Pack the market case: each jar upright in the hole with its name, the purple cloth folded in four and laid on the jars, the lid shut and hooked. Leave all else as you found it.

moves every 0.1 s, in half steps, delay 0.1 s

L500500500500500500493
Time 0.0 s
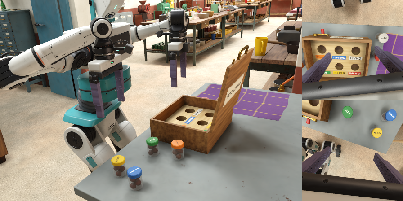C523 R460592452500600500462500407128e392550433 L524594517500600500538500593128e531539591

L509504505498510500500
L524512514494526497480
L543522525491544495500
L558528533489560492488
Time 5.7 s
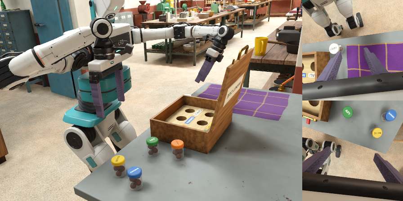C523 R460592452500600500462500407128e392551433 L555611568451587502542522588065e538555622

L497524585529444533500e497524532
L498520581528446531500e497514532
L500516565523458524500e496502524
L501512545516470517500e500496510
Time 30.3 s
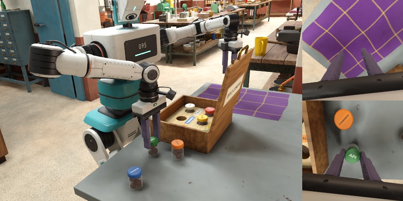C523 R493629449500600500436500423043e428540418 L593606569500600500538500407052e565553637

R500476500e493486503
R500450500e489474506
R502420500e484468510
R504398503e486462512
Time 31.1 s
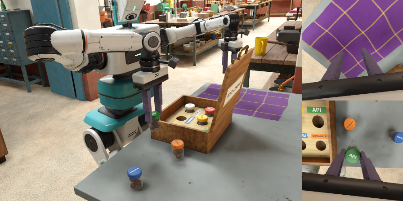C523 R497601451500600500437500423043e428528422 L593606569500600500538500407052e565553637

R606502546e613478527
R606508546
R600518546
R591532540
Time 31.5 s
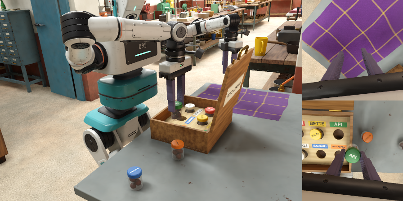C523 R518599460499600500437499423043e452523428 L593606569500600500538500407052e565553637

R563542526
R529542510
R508528501
hold
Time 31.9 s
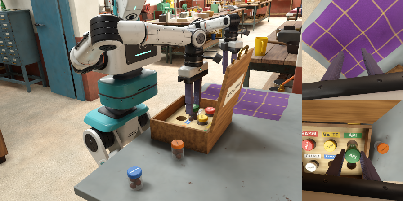C523 R532607466499600500436499423043e467527433 L593606569500600500538500407052e565553637

hold
hold
R500518500e504500503
R500534500
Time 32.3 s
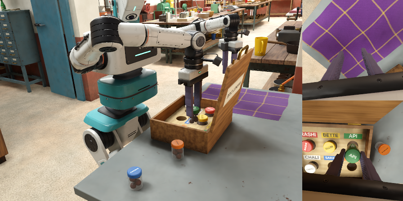C523 R532609466500600500436500423043e467527432 L593606569500600500538500407052e565553637

R500544500
R500546500
R500546500
R500542500
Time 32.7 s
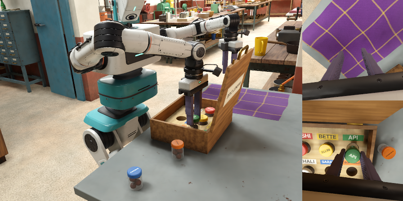C523 R532619467500600500436500423043e469530432 L593606569500600500538500407052e565553637

R500538500
R500532500500500500510
R500518500500500500509
hold
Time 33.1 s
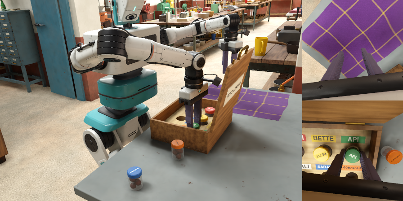C523 R532626466499600500436500423043e471535432 L593606569500600500538500407052e565553637

hold
R500500500
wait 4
R500472500
R498440498
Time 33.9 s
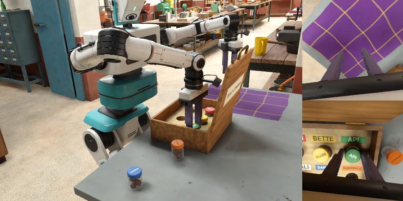C523 R532626467500600500436500423052e471535431 L593606569500600500538500407052e565553637

R493410491500502500500e473454502
R483402479500510500511e462452498
R462440446500530500500e438470480
R438490416500546500520e418494465
